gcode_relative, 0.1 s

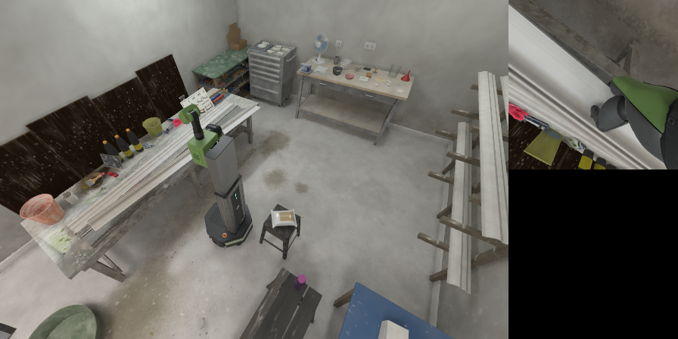R 533 -324 807, 99 -13 7, 6 -4 -100, 0, tips 20 63 112, 22 74 127, 4 73 128, -12 73 124. Base. Camera -844 798 2388, 33 -55 -76, -88 -47 -4

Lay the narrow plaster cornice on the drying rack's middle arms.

G91 G1 X-0.2 Y-1.6 Z2.1 A0.2 B-1.2 C0.5 S0.0
